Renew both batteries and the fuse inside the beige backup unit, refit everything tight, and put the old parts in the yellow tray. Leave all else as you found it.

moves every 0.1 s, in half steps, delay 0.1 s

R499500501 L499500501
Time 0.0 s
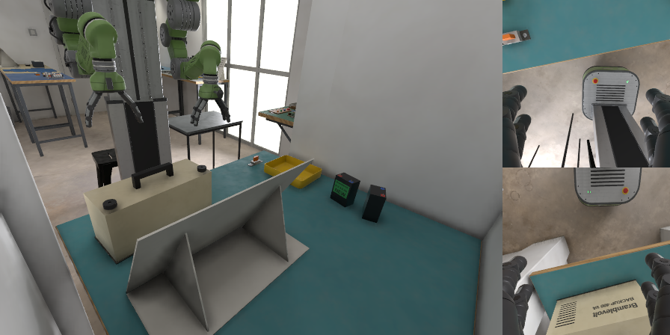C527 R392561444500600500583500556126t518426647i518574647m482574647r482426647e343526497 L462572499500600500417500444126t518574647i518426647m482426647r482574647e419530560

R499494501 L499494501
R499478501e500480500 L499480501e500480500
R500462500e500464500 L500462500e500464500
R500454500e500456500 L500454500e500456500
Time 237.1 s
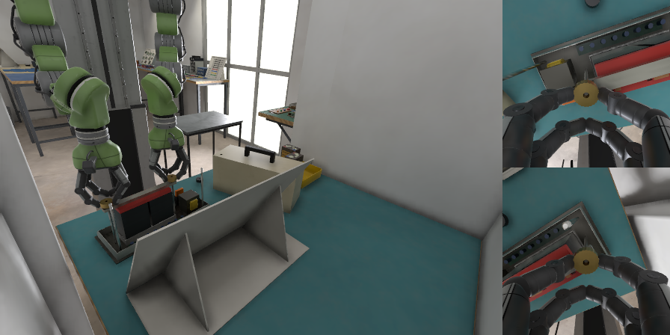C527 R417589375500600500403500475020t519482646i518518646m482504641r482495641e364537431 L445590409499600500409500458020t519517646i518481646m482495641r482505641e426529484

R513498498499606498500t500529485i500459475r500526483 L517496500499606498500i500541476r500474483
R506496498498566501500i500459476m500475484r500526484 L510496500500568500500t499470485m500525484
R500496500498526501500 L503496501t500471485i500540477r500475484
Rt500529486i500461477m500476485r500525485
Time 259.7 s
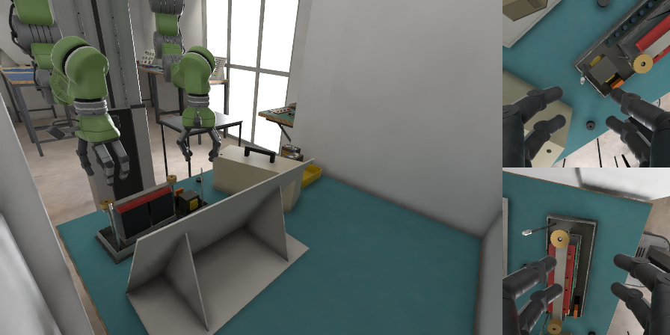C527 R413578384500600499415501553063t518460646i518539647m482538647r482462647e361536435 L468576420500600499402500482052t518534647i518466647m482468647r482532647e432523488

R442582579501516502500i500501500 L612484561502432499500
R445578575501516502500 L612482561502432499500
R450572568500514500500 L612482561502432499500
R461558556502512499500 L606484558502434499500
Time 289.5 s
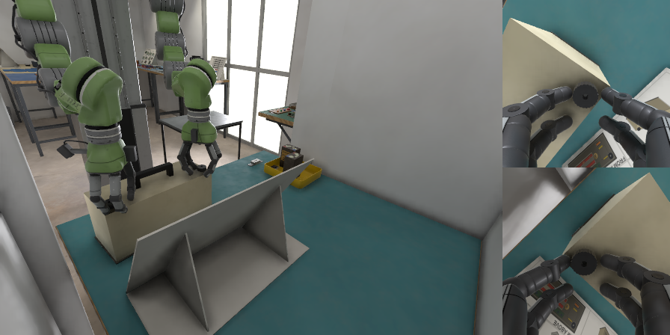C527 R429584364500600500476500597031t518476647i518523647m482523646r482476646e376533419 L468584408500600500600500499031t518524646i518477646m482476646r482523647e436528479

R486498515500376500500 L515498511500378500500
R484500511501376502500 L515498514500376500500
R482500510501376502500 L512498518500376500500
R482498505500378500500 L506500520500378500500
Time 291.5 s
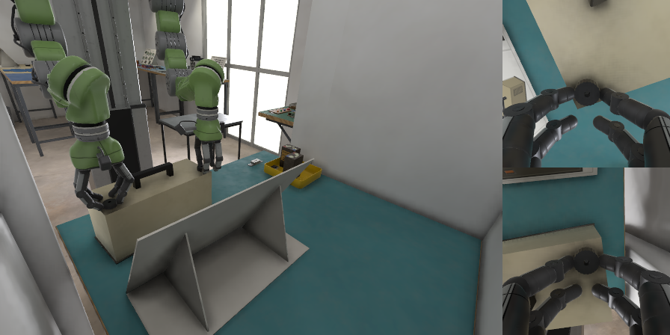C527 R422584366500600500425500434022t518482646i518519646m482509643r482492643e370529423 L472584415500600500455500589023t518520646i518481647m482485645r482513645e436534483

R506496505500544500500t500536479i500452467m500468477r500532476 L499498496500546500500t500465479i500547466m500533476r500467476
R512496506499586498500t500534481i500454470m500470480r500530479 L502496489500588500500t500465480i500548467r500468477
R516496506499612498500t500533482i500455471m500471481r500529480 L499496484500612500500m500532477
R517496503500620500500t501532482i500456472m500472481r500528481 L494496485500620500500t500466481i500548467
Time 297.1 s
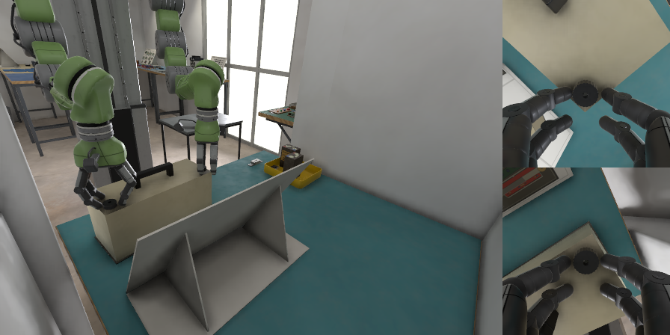C527 R423584367500600500409500458031t518476647i518524647m482523646r482476646e371531423 L472584414500600500482500598031t518524647i518477647m482476647r482523646e436532482

L497498507500474500500
R498498501500496500500 L499498503
Rt501500500
hold
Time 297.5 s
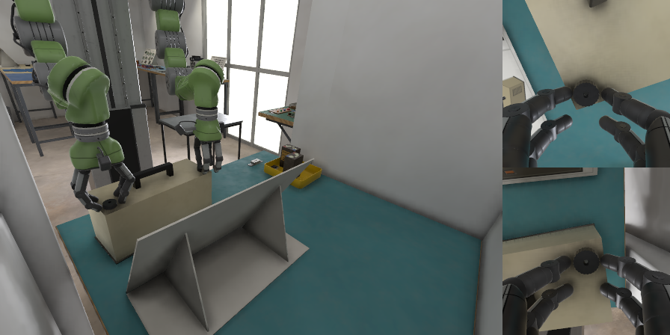C527 R422584366500600500425500434031t518476647i518524647m482523646r482476646e370531423 L472584415500600500454500589031t518524647i518477647m482476647r482523646e436533483

Rt500503500i500497500m500498500r500502500 Lt500497500i500503500m500503500r500497500
Rt500505500i500495500m500496500r500505500 Lt500494500i500505500m500505500r500495500
Rt500505500i500495500 Li500505500m500505500
Rt500505500i500495500m500496500r500505500 Lt500494500i500505500m500505500r500495500
Rt500500499i500500499m500496500r500505500 Lt500498499i500501499m500502500r500498500
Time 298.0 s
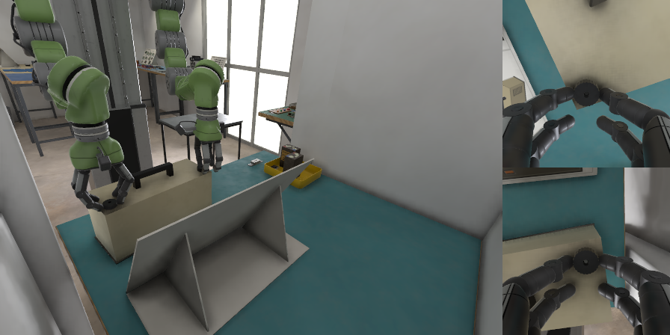C527 R422584366500600500425500434025t518480647i518521647m482521646r482480646e370531423 L472584415500600500455500589025t518520647i518479647m482480647r482520646e436533483

Rt500500499i500500499m500496500 Lt500494498i500508497m500506498r500494498
Rt500504499i500496499m500499500r500502500 Lt500490496i500514495m500511496r500489496
Rt500509498i500489497m500494498r500507497 Lt500487495i500519493m500515494r500486494
Rt500512496i500483494m500488495r500512494 Lm500511495
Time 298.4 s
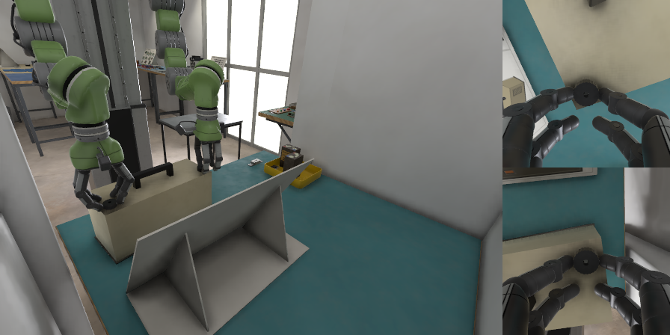C527 R422584366500600500424500434025t519480646i518521646m482517646r482484646e370531423 L472584415500600500455500589023t518519647i518480646m482487645r482513645e436533483

Rt500513495i500481493m500486494r500513494 Lt500486495m500507497r500493497
R499498503500508500500t500513495m500490496 L498498501500508500500
R506498505500546500500 L501498494500548500500m500504499r500496499
R511498509500588500500m500496499r500504499 L501498487500590500500
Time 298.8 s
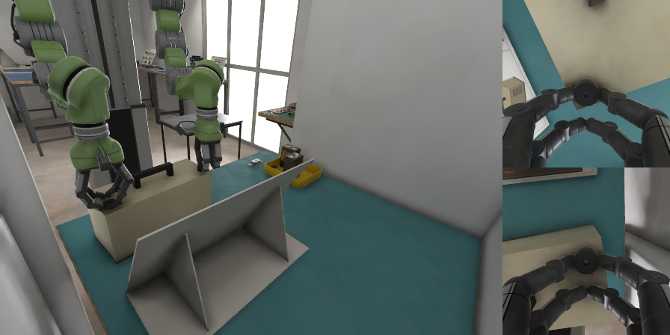C527 R422584366500600500423500436022t518482646i518519646m482507642r482494642e370531423 L472584415500600500456500590022t518518647i518481646m482494642r482506642e436533483

R515498507500614500500 L499498484500614500500
R517498503499622498500 L496498483500622500500
R517498500497624499500 L491498484500624500500
R517498496498624501500 L486498487500624500500
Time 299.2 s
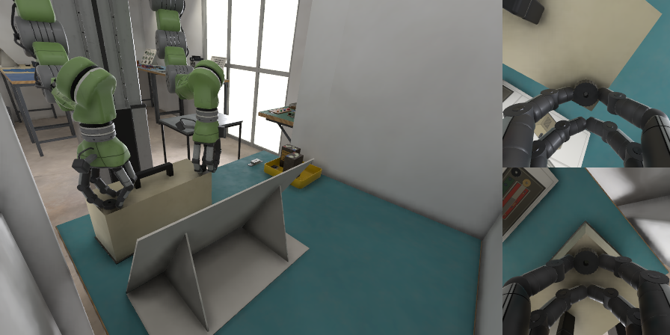C527 R425584367500600500400500504022t518482646i518519646m482507643r482494642e372532423 L472584412500600500528500596022t519518647i518480646m482494643r482507642e437531480

R514498493500624500500 L483498490500624500500
R510498490500624500500 L481498494500624500500
R508498487500624500500 L480498499500624500500
R503498486500624500500 L478498503500622500500
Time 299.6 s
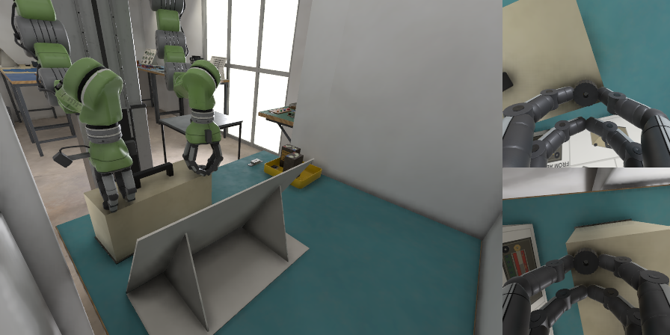C527 R429584365500600500440500580021t518482647i518519646m482507643r482494642e375533420 L470584408500600500593500538022t518518647i518480646m482494643r482507642e436528478

R499498484497624499500 L478498508500622500500
R494498485498624501500 L482498512500624500500
R491498487500624500500 L484498516500624500500
R488498489500624500500 L486498519500624500500
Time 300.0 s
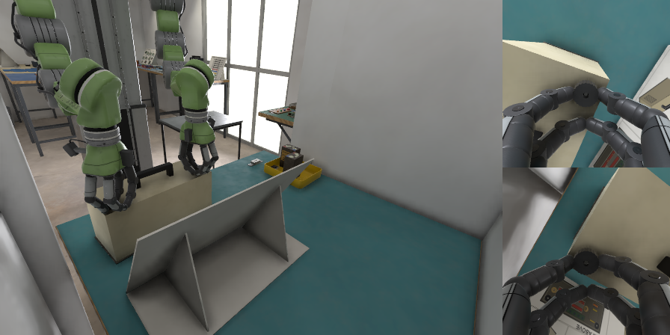C527 R429584361500600500524500597022t518481647i518519646m482507643r482494642e377534417 L465584409500600500588500453022t518518647i518480646m482494643r482507642e434528480

R484498491500626500500 L491498523500624500500
R481498494500624500500 L495498525500624500500
R480498499498624501500 L500498524500624500500
R480498502498624501500 L504498524499624498500
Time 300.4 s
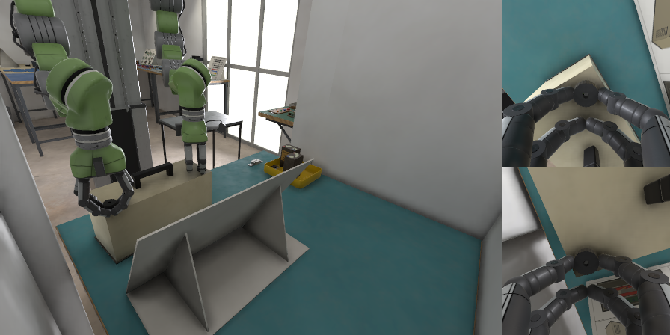C527 R427584358500600500591500542022t518482647i518519646m482507643r482494642e376534416 L463584412500600500518500402022t518518647i518480646m482494643r482507642e432527483

R480500506500624500500 L509498523499624498500
R481500511500624500500 L514498520500622500500
R483500514500622500500 L517498517502622499500
R485500513498610501500 L517500515499612498500
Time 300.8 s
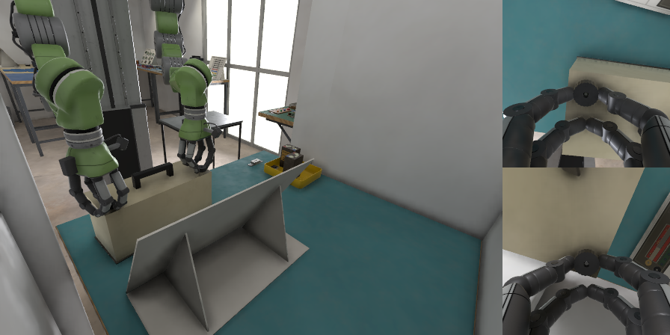C527 R423584359500600500590500457022t518482646i518520646m482507643r482494642e374536417 L464584416500600500435500424022t519518647i518480646m482494643r482507642e432525486

R491500508500570500500e496508505 L511500509499572498500e504480502
R492500503500528500500 L505500507500528500500
hold
hold
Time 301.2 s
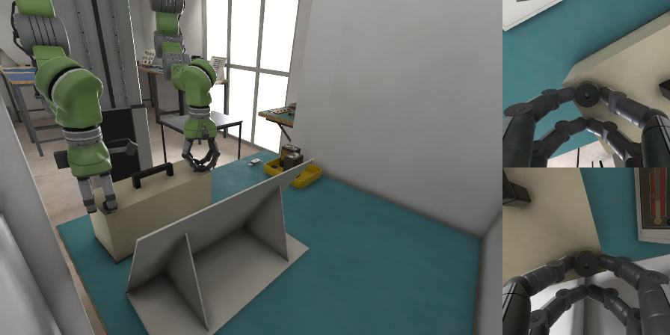C527 R422584360500600500556500417021t518482646i518520646m482507643r482494642e373538418 L466584417500600499405499468022t520519647i518481646m482494643r482507642e432521487

R496500505498522501500t500515494i499478491m500492496r500508496 L505500504502522499500t499483493i500521492m500508496r500492496
R494500509498546501500t500522490i499468485m500483490r500517490 L508500504502546499500t499476488i501531485m500517490r500483490
R494500509500558500500t501525488i499465482m500480488r500520488 L511500505500558500500t499474487i501533483m500519488r500480488
R495500511500554500500t501524489i499465482r500519489 L509500503499556498500i501534483m500519489r500481489
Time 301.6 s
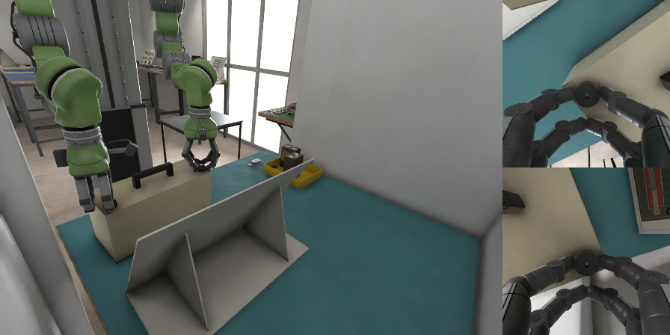C527 R421584361500600499542499409021t518482646i518520646m482506642r482495642e372539419 L467584417500600500402500483021t520519647i518481646m482495642r482506642e433521487

R497498507501536502500i499465482m500481489 L505498504499536498500i501534483
Ri499465483 L503498508t498475488i501533484
R498498504i499466483 Li501533483
Rt501525488i499466483 Li501533483
